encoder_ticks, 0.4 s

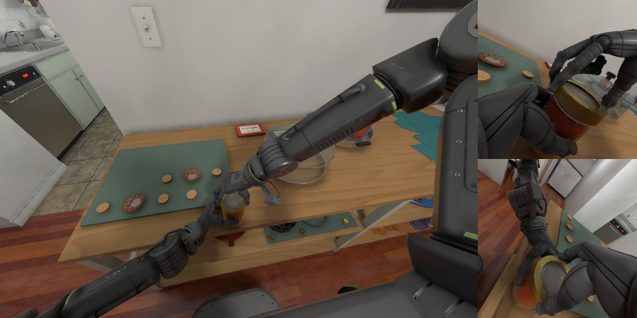R joints 134 29 -145 133 82 -9 27, 370 -46 862, 0 0 -100, 29 96 0, 69, tips 13 0 105, 20 82 106, 5 81 105, -8 36 47, -18 35 42. L joints 20 43 -66 131 -15 -32 131, 371 -42 809, 5 -95 -29, -100 -5 0, 63, tips 12 -2 104, 17 -78 105, 3 -78 105, -11 -78 102, -23 -74 92. Torso joints 604. Base. Head -11 45. Camera 132 -14 1277, 69 -14 -71, -19 -98 0
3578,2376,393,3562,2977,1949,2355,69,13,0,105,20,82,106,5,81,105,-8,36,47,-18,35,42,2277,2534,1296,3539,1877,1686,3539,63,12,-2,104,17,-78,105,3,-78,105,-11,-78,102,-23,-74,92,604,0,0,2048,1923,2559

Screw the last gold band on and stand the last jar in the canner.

3381,2452,643,3666,2603,1430,3054,54,15,34,102,19,67,108,5,61,103,-9,36,47,-18,35,42,2149,2436,1336,3568,1694,1507,3570,48,16,-38,98,17,-58,104,3,-66,104,-10,-73,103,-23,-73,92,604,0,0,2048,1923,2559
